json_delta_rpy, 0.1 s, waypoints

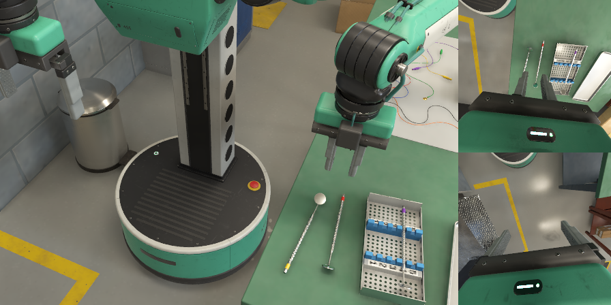R 599 115 285, 0 0 -100, 0 100 0, 110. L 413 525 146, 0 0 -100, -5 100 0, 28. Camera 952 558 674, -65 -28 -70, -40 92 0

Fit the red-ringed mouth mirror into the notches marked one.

{"right": {"position": {"x": -0.2, "y": 0.0, "z": -0.5}}, "left": {"position": {"x": -4.6, "y": 15.1, "z": -66.0}, "rotation": {"roll": 0.0, "pitch": -0.2, "yaw": -2.9}}}
